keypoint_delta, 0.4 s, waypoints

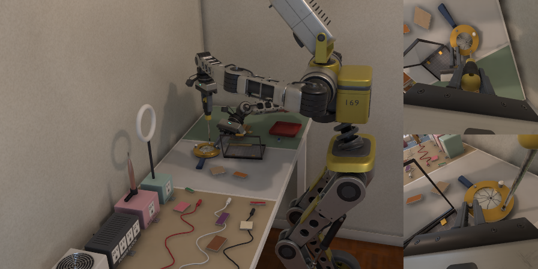R 0 910 1844, -61 50 -62, -72 -1 70, 13. L -33 754 1900, 0 100 0, -46 0 89, 33. Base. Camera 949, -3 42 91, 100 8 0

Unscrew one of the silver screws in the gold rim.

R500506500493503510511504492 L501501498532499471467500528 B500500500
